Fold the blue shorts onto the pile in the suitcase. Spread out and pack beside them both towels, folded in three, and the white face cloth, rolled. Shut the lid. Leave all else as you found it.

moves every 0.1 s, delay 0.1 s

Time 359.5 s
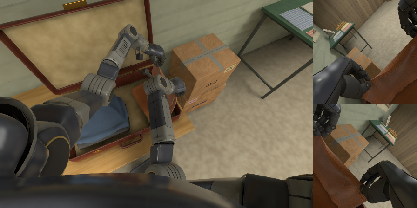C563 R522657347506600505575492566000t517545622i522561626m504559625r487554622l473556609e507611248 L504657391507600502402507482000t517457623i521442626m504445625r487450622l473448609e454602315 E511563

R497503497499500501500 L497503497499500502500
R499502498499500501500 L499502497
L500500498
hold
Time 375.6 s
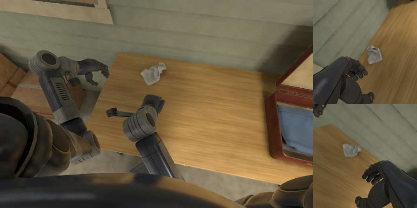C563 R495639314502600509524491597045t515517624i521577625m504577625r488578622l472579609e523621220 L437639355506600506431509428044t515483624i521424625m504423625r487422622l473421609e440627274 E511563

hold
hold
R501502499 L501502499
R500509499e499509500 L500509499e500509500
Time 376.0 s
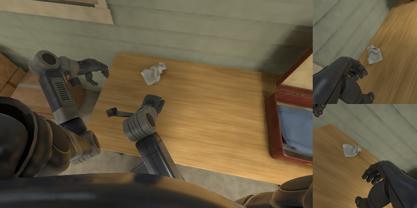C563 R495639314502600509524491597045t515517624i521577625m504577625r488578622l472579609e524621220 L437639355506600506431509428044t515483624i521424625m504423625r487422622l473421609e440627274 E511563

R500518498e499518500 L500517498e500518500
R501523498e501522500 L501523498e500522499
R501523499e502521500 L501523499e501521499
R501521499e501520500 L501521499e501520500
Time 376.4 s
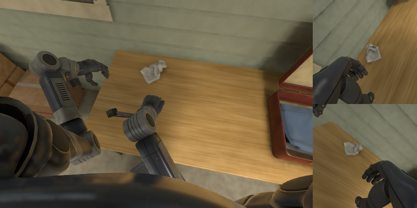C563 R495640314502600509524491597045t515517624i521577625m504577625r488578622l472579609e524621220 L437640355506600506431509428044t515483624i521424625m504423625r487422622l473421609e440627274 E511563

R501519499e499520500 L501519499e500520500
R501515499e497519500 L501514499e498520502
Re496512500 L501506499e498513503
hold
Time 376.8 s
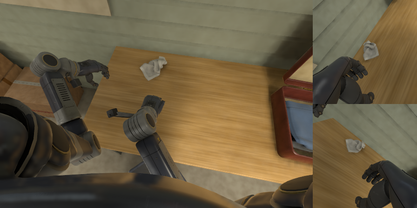C563 R495640314502600509524491597045t515517624i521577625m504577625r488578622l472579609e524621220 L437640355506600506431509428044t515483624i521424625m504423625r487422622l473421609e440627274 E511563

hold
R501501498
hold
R501500499 E500499
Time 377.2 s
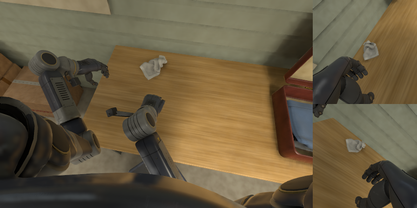C563 R495639314502600509524491597045t515517624i521577625m504577625r488578622l472579609e524621220 L437639355506600506431509428044t515483624i521424625m504423625r487422622l473421609e440627275 E511563

E498486
E493464
E489445
E489445
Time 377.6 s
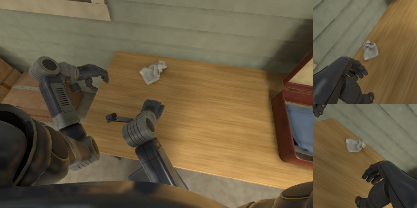C560 R494640313502600509523491597045t515517624i521577625m504577625r488578622l472579609e524622220 L436640353506600506431509428044t515483624i521424625m504423625r487422622l473421609e439628273 E511560

hold
hold
hold
hold
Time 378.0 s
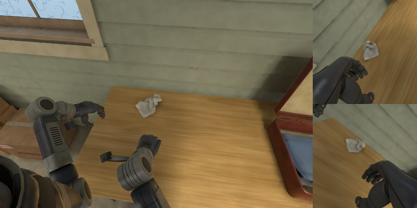C549 R491643310502600509519491598045t515517624i521577625m504577625r488578622l472579609e524625218 L432643348506600506434509425044t515483624i521424625m504423625r487422622l473421609e438631268 E509549

hold
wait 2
R506500498500499500500 L507500504500499500500
R511500498500498500500 L513500509500497500500
R514499498501497500500 L518500513500497500500
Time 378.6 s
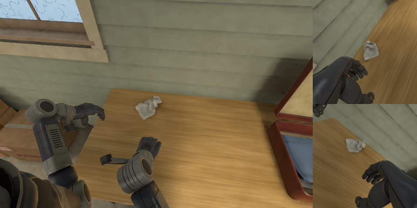C549 R492644310502600509519491598045t515517624i521577625m504577625r488578622l472579609e525626218 L433644348506600506435509425044t515483624i521424625m504423625r487422622l473421609e438631268 E509549

R517499498501496500500 L521500515500497500500r500501500
R518499498500496500500 L522502517500496501500
R520499498500496500500 L523503518500495501500
R522500498501495500500e534511509 L524505519500494500500
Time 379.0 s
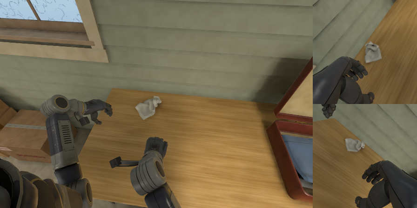C549 R498643309502600510513490599045t515517624i521577625m504577625r488578622l472579609e533629218 L441644355505600506439508421044t515483624i521424625m504423625r487423622l473421609e439631269 E509549

R523500497500494500500e542511514 L525506519500494500500t500499500
R522500497500495500500e540508514 L523506517500495500500t501500500
R518498498500496501500e527504506 L520506515500496500500
R517498498500496501500e509499491 L518507515500496501500
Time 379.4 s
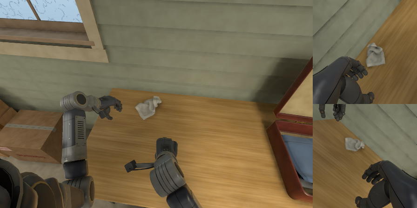C549 R508644309501599510505490599045t515517624i521577625m504577625r488578622l472579609e549633223 L451647364505600505446507416044t515482624i521424625m504423625r487423622l473421609e440630272 E509549

R520499497501495500500e492494472 L521508517501495501500
R525500496501494500500e484491466 L524511519501494500500l500501500
R529500496501494499500e485490471 L525514520500493500500i500501500m500501500
R529500497501494499500e488491479 L525515521500493500500
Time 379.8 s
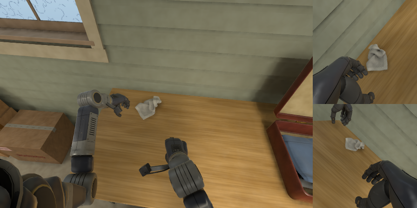C549 R518643308499599511496489599045t515517624i521577625m504577625r488578622l472579609e547630211 L461652373503600505453506412044t515483624i521424625m504423625r487423622l473422609e443629277 E509549

R528500498501494500500e490492485 L524515520500493500500t500499500
R528499498501494500500e492494489 L522516519500493501500r500501500
R527499497501494500500 L520516518500494501500t500495500i500502500m500501500
R525499497500494500500 L519516516500494500500t499500500i500501500
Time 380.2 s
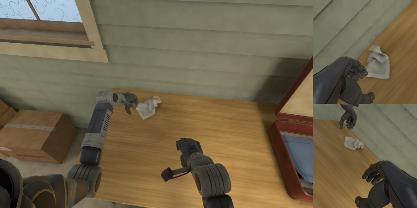C549 R528643307498599512488488599045t515517624i521577625m504577625r488578622l472579609e543627206 L470659381502600504461505408043t516482624i521424625m504424625r487423622l473422609e444627281 E509549

R524499497500494500500 L517517514499494500500
R524499497501495500500 L515519514499494501500t500502500i500499500
R522499498501495500500 L513521512499494501500
R519499498501495500500 L512521510499495500500
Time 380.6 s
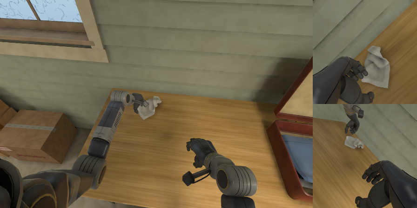C549 R539643306497599513480487597045t515517624i521577625m504577625r488578622l472579609e541627205 L477667388501600503470503405041t515482624i521425625m504425625r487424622l473422609e447624288 E509549

R518499498500496500500 L510520509499495500500
R516500498500497500500 L508519508499496501500
R514500498500497500500 L507517506499497500500
R512500498500497500500 L506514505500497500500
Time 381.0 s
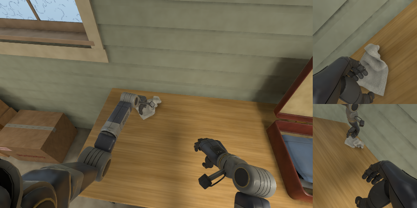C549 R547642306496599513473486595045t515517624i521577625m504577625r488578622l472579609e540628208 L482676392500600500477500403042t515482624i521425625m504425625r487424622l473422609e451621293 E509549

R507500498 L503508502500498500500
hold
hold
hold
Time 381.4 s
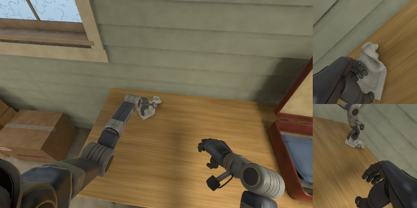C549 R550642306495599513471486595045t515517624i521577625m504577625r488578622l472579609e540628209 L483680394500600500479500402042t515482624i521425625m504425625r487424622l473422609e452620295 E509549

hold
hold
R499500500
L499500500
